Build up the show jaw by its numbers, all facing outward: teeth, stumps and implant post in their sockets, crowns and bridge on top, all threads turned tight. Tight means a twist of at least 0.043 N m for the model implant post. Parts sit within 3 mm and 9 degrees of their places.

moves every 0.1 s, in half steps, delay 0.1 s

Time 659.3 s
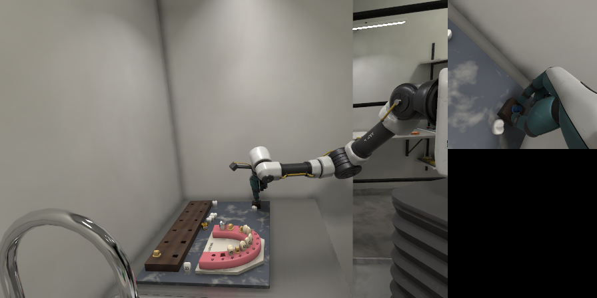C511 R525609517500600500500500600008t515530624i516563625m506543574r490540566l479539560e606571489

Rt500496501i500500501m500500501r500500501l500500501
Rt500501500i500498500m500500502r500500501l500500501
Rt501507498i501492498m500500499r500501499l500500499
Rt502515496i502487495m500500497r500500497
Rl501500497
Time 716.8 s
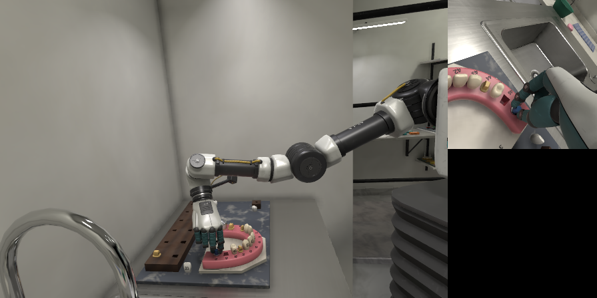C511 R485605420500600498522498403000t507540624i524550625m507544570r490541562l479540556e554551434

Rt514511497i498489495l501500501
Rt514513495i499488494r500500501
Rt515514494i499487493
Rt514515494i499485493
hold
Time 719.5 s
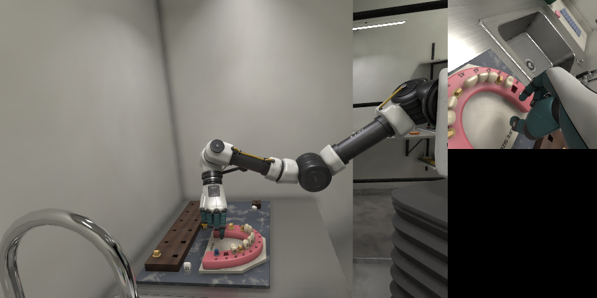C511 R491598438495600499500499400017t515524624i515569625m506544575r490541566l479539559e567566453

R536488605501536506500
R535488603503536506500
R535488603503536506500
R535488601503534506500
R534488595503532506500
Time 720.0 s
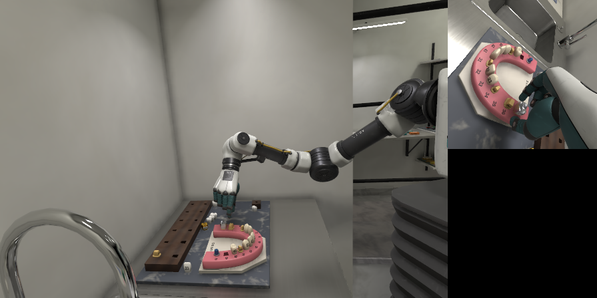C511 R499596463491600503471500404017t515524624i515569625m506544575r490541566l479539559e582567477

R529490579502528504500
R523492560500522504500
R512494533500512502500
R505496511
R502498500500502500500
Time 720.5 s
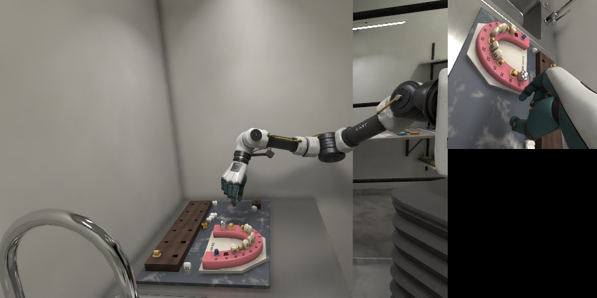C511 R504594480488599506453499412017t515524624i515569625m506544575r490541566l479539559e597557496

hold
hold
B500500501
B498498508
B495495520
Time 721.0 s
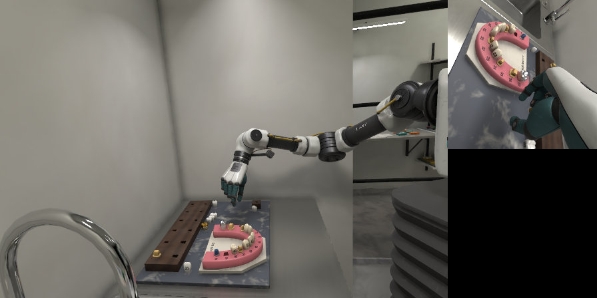C511 R504594479488599506453499412017t515524624i515569625m506544575r490541566l479539559e597556496

B492491534
B490488546
B488485556
B486483564
B485481571
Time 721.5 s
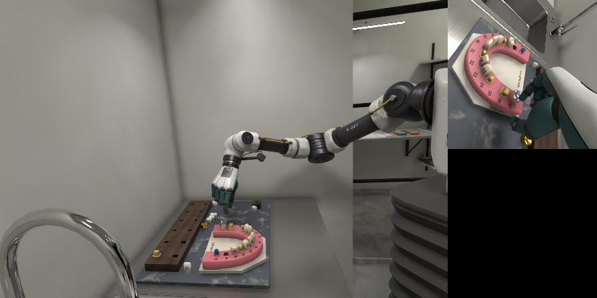C511 R493595461488599503470499405017t515524624i515569625m506544575r490541566l479539559e582556495

B484480575
B484480576
B484480577
B484481575
B485482570
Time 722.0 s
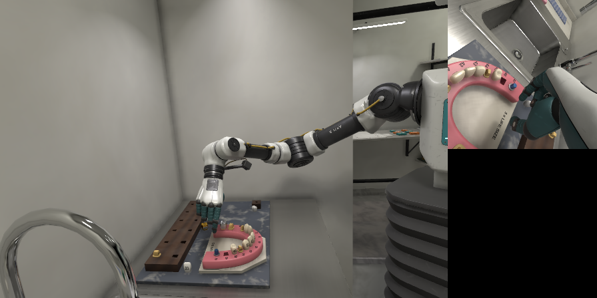C511 R485594432487599500495499400017t515524624i515569625m506544575r490541566l479539559e564556488

B487484562
B489486554
B490489544
B493492531
B496495518
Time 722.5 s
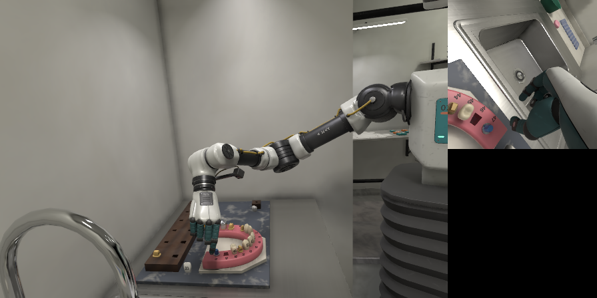C511 R483595408487599497516499401017t515524624i515569625m506544575r490541566l479539559e548556478

hold
hold
hold
hold
hold
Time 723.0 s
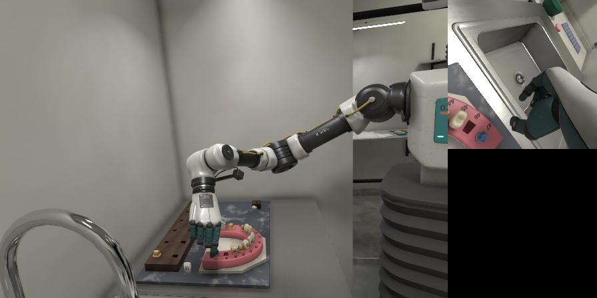C511 R483594406487599497518500402017t515524624i515569625m506544575r490541566l479539559e546556477

R487506511500506502500
R472516521500512502500
R457528531500516502500
R448534538500520504500
R444536540501522506500
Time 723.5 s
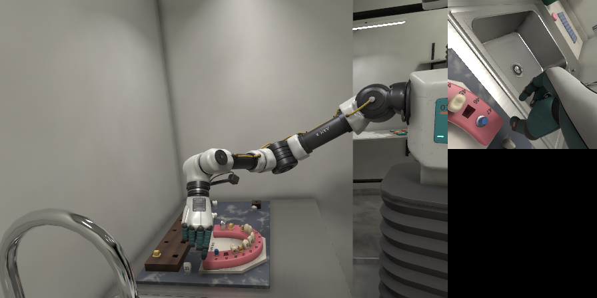C511 R476599411486599498509500400017t515524624i515569625m506544575r490541566l479539559e546557476

R446534540501522506500
R455526531500518504500
R468516522500512504500
R485508512500506502500
hold
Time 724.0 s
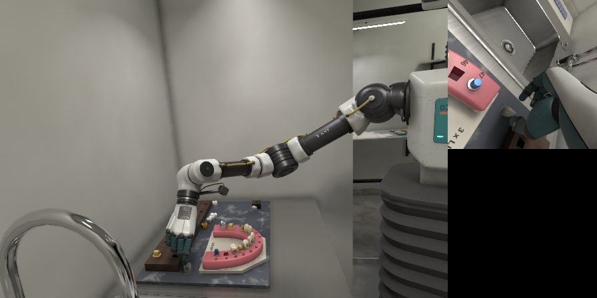C511 R464607419483599501493500400017t515524624i515569625m506544575r490541566l479539559e545558472

hold
hold
R504508500t500501500i500499500
R506522497t500506499i500495499m500499498r500500499l500500499
R506528497500498500500t500501500i500499500m500500499r500500501l500499500
R504526500t500505499i500496499m500500499r500500499l500500499
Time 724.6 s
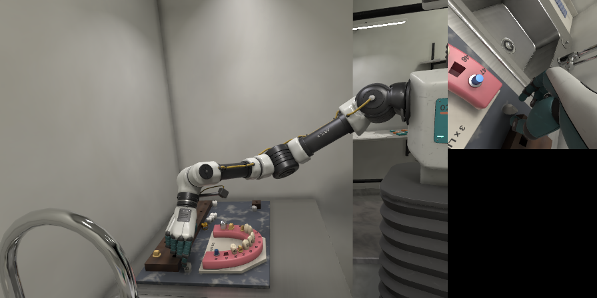C511 R464609419483599501493500400015t515525624i516568625m506544574r490541565l479539559e545559471

R502518500t500499500i500501500m500500501r500500501l500500501
R504512500t500504499i500496499m500500499r500500499l501500499
R504504498t500499501i499501501m500500501r500500501l501500501
R504500500t500501500i500499500m501500500
Rt501505499i501495499m500500498r500500498l500500499
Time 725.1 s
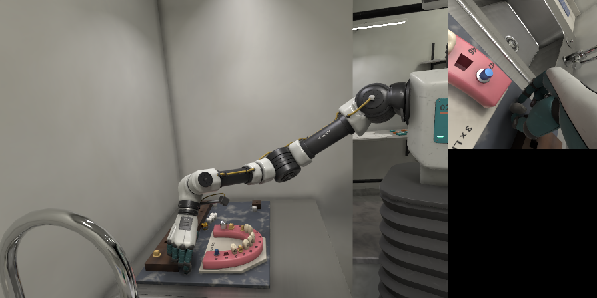C511 R464615419483599501494500400010t515529623i516565624m506544573r490540565l479539559e546561469

Rt500501500i500499500m500500501r499500500l500500501
Rt500504500i500496500m500500499r500500499l500500499
Rt499500501i499500501m500500502r500500501l500500501
Rt500501501i500498501r500500501
Rt500502501i500497501
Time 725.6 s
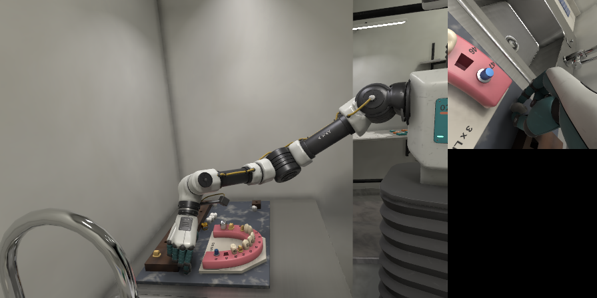C511 R464615419483599501494500400006t515532624i516562625m506543573r490540565l479539559e546562469

Rt500503500i500496500
Rt500504500i500494500
Rt500501500i500497500
Rt500505499i501495498m500500499r500500499
Rt501509497i502491496m500500497r500500497l500500497
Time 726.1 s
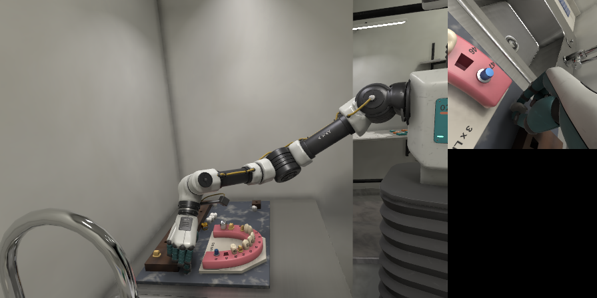C511 R464615419483599501494500400003t515533625i516559626m506543574r490540566l479539560e546561469

R504494500500498500500t501512496i502489496l501500497
R504476500500488500500m500500497r500500497
R504456502500476502500m500500497r500500497l501501497
R506446503500468502500m500500497
R515446504500462500500m500500497r500500497
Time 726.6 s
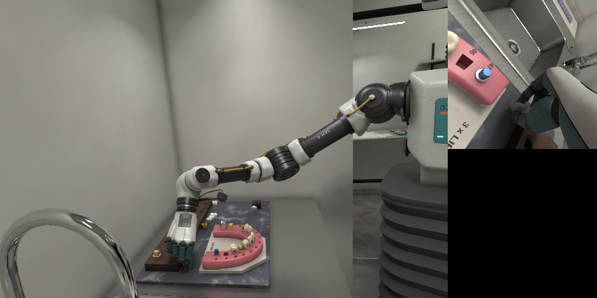C511 R464611419482598499502500400002t515535624i516559626m506544571r490540562l479539556e545560469

R525452509500460500500i502489496m500500497r500501497l500500498
R538460514500460500500
R546470519500460500500m500500497r500501497l500500498
R549476521500460500500
R551484521500460498500t502511497m500500497r500501498l500501498
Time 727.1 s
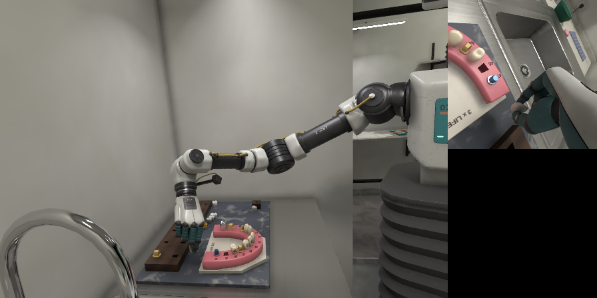C511 R472600422483598493540500408002t515534624i517558625m507544566r490541558l479540553e542553473

R552488518500460498500
R552490518500460500500
R553490520502460500500m500501499r499501499l500501499
R551490521502460500500
R551490521500460498500
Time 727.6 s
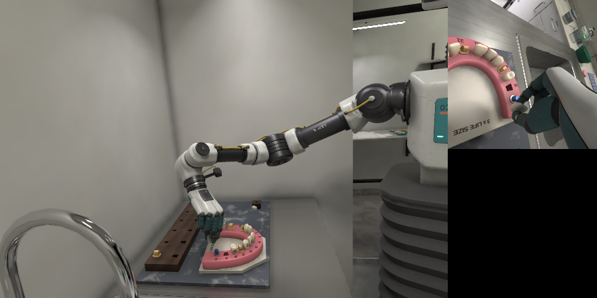C511 R484598427487598488570501428002t515534624i517558625m507544563r490542556l478541551e544549480

R553492520500460498500
R553492520500460500500
R551492521500460500500
R551490521500460500500
R550490519500460500500
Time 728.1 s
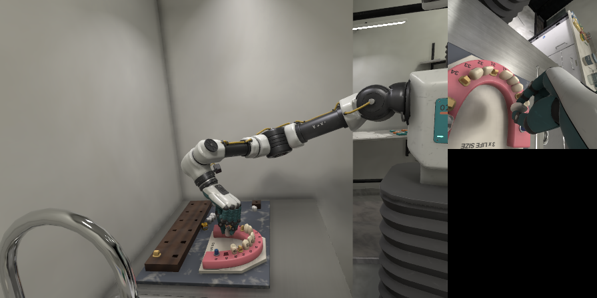C511 R496597432492598484589500454002t515534624i517558625m507545563r489543556l478542551e545545486

R550492519502460500500
R553494520502460498500
R550496519500460498500
R544502515500464498500
R534510512500472500500
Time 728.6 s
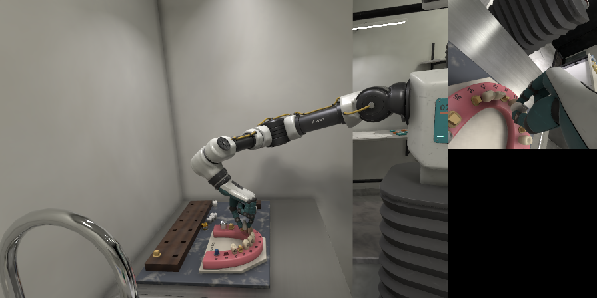C511 R510596438499598482600500492002t515534624i517558625m507545563r489543556l478542551e546535493

R519508508500484500500
R508502501
hold
hold
R502496500
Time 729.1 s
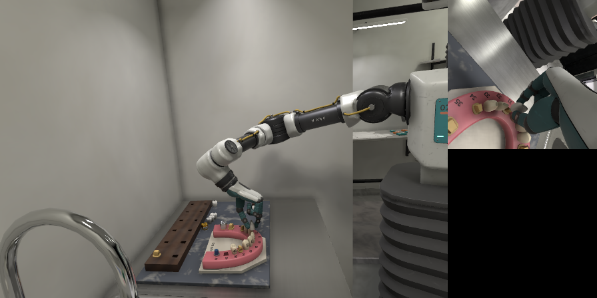C511 R513598439500598482600500502002t515534624i517558625m507545563r489543556l478542551e546534494

hold
Rt503511497i501490497
hold
hold
R500498498
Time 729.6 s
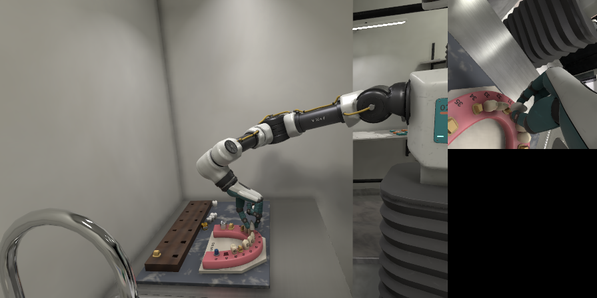C511 R513598439500598482600500502002t516535624i516559626m507545563r489543556l478542551e546534494

hold
R502498498
hold
hold
R504498498502498500500
R504500498502492498500
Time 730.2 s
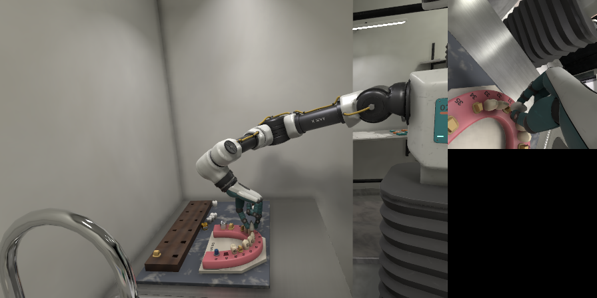C511 R512598439500598482600500502002t517535624i516559626m507545563r489543556l478542551e546535493

R504504496502492498500
R502508496502496500500t500510497i501488496
R502508498
R502508500
R502508500
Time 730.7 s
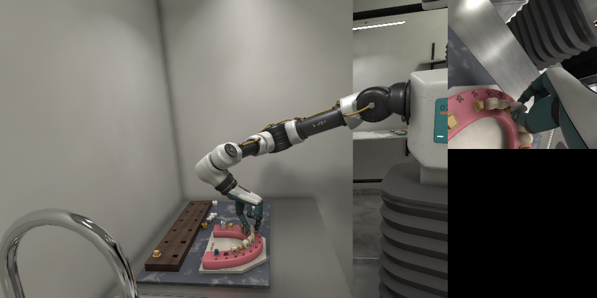C511 R513600438502599484600499506002t516535624i516559626m507545563r489543556l478542551e547543491

R502508500
R502508498
R504508498
R504508500
R502508500
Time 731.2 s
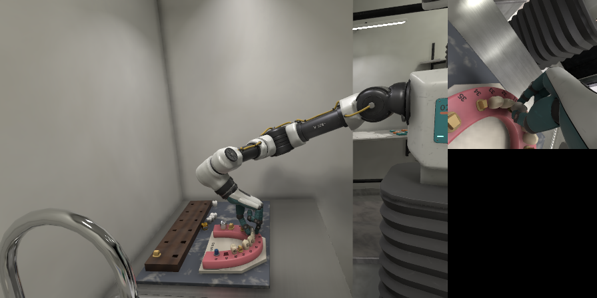C511 R513603438502599484600499506002t516535624i516559626m507545563r489543556l478542551e548545490

hold
R502500498
R502496500
hold
hold
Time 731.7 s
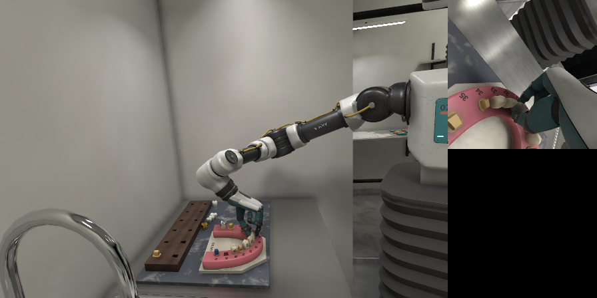C511 R513604438502599484600499506002t516535624i516559626m507545563r489543556l478542551e548546490

hold
hold
hold
Rt500507498i501492498
R502498498t500502500i500498500
Rt500498500i500501500
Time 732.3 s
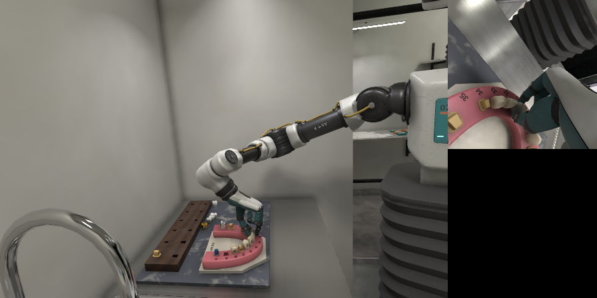C511 R513604438502599484600499506003t516534624i516559626m507545563r489543556l478542551e548546490

Rt500496500i499503500
Rt500494499i499506499m500500501r500500501l500500501
Rt500494500i500507499m500498504r500500503l501498504
Rt500497500i500504499m500497505r500499504l500499503
Ri500501500m500499507r500498507l500499504
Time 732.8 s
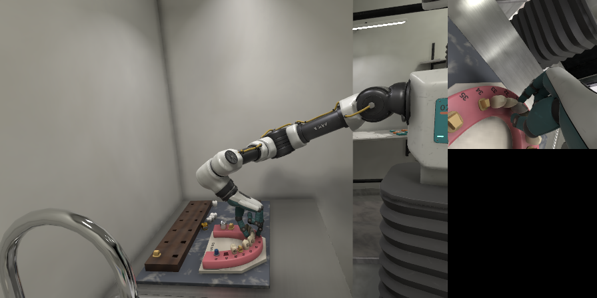C511 R513604438502599484600499506012t516528624i515566625m507543566r490542559l478540553e548547490

R504488500m500500504r500499504
R504468500m500500504r500501504l501498504
R502454500m500500502r500500502
R502466500t499500500m500500502r500500502l501499503
Rm500501502
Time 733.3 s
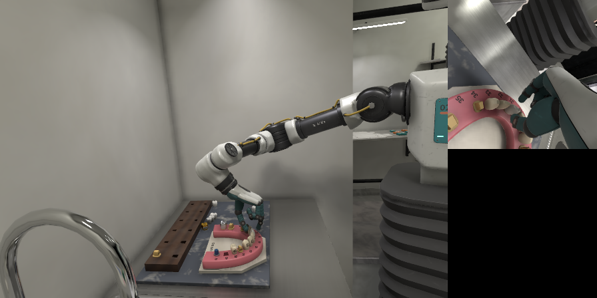C511 R513598438502599484600499506011t516528624i515566625m507543572r490541564l478539558e546540491

Rr500499501
Rm499501502
Rt500497500i500503500r500499501
R496490498500510500500t500496500i500504500
R488482497502526500500
R479480496502536500500
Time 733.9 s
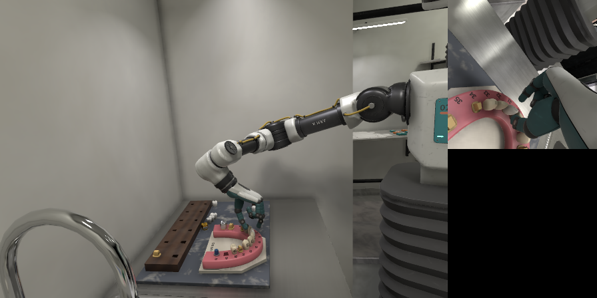C511 R512597438501599484600499501016t515525624i515568625m506544574r490540566l478539559e546537492

R474484497502540500500
R472490497502540500500
R472492497502540500500
R471494495502538500500
R471494495502538502500
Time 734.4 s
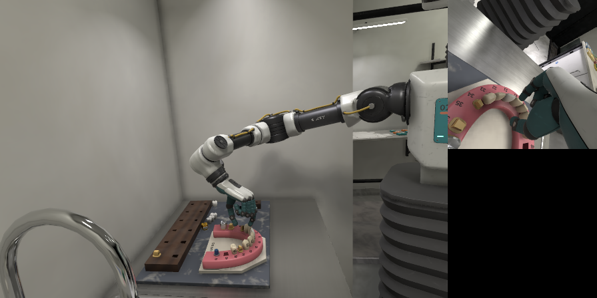C511 R504595438497599487594499467018t515524624i515569625m506544574r490540566l478539559e545532493

R471496495500538500500
R472496497500540500500
R472498497502540500500
R472496497502540500500
R471496495502538500500
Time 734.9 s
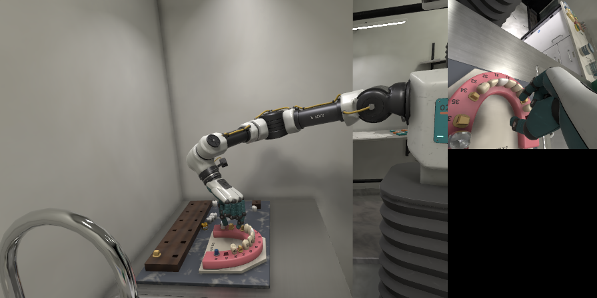C511 R496595437493599490577499436018t515524624i515569625m506544574r490540566l478539559e545529494

R471496495502538500500
R471496495500540500500
R472496497500540500500
R472496497502540500500
R471496495502538498500
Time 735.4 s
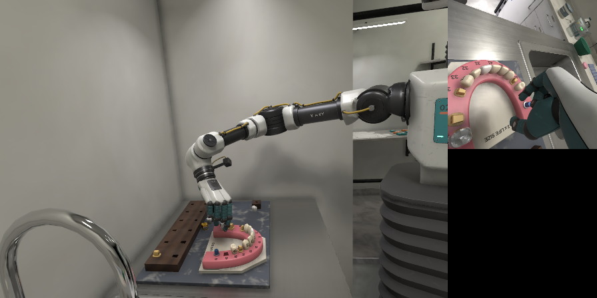C511 R489595436491599493553499415018t515524624i515569625m506544574r490540566l478539559e545526494

R471496495500538498500
R471498495500538500500
R470496497502540500500
R472496497500540500500
R472496497500538500500
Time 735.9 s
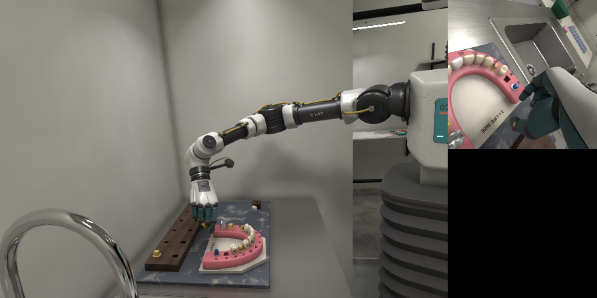C511 R480595436491600498521500402018t515524624i515569625m506544574r490540566l478539559e545524495

R472496497500538498500
R471496495500540498500
R471496495500540500500
R471498495500538500500
R474498497500538498500
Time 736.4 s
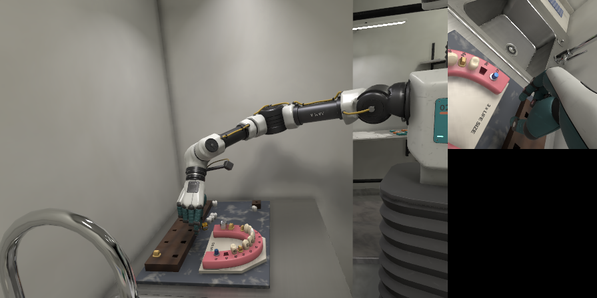C511 R471594435493600501482499402018t515524624i515569625m506544574r490540566l478539559e545526495

R472496497500540498500
R472496497500540500500
R471496495500540500500
R471496495500540500500
R471496495500540498500
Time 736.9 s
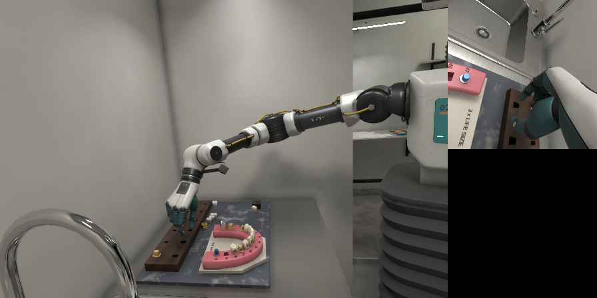C511 R463594434495600502449500414018t515524624i515569625m506544574r490540566l478539559e546537492

R472498497500538498500
R470498497500538500500
R470496497500538500500
R472496497500540500500
R471496495498540500500
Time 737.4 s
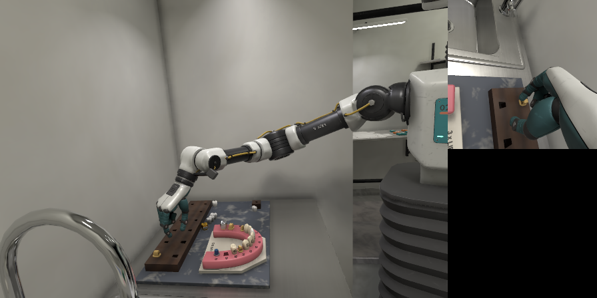C511 R455594434497600503425500434018t515524624i515569625m506544574r490540566l478539559e546549485

R472498497498540500500
R470498497500540500500
R470500497500538500500
R471500495500538500500
R472502497500538500500
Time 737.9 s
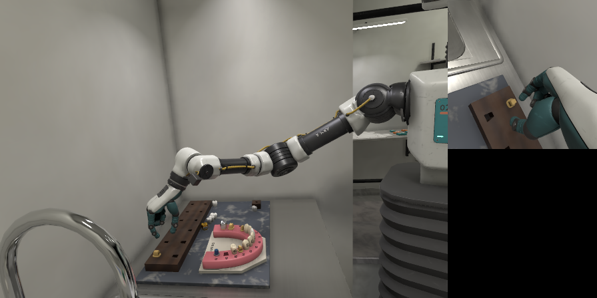C511 R446595433499600502406500467018t515524624i515569625m506544574r490540566l478539559e544559467

R472504497500540500500
R476510499498540500500
R482516498498540502500
R490522499500538502500
R498524500500538500500
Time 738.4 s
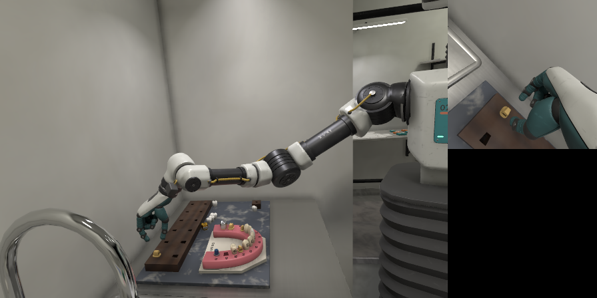C511 R439598432500600500400500499018t515524624i515570625m506544574r490540566l478539559e542560453

R502516502500528500500
hold
R504498502500502502500
R504496502
hold
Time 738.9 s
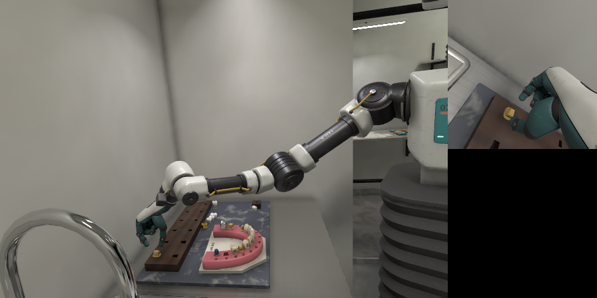C511 R439602432500600500402500518018t515524624i515570625m506544574r490540566l478539559e542561447

hold
hold
hold
R504494502
hold
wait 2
